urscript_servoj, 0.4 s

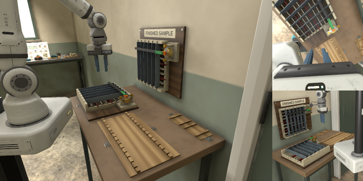R joints -37 -1 129 0 52 -50, 336 208 239, 1 0 -100, 100 -5 1, 30. Torso joints 518. Base. Camera 493 -622 423, 1 94 -34, 100 -2 -3
servoj([-0.6481, -0.0258, 2.2504, -0.0035, 0.9102, -0.8679])
rq_move(186)
set_torso([0.518])
set_base([0.000, 0.000, 0.0000])

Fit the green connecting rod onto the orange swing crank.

servoj([-0.6467, -0.0306, 2.2502, -0.0019, 0.9236, -0.8617])
set_base([0.000, 0.000, -0.0002])
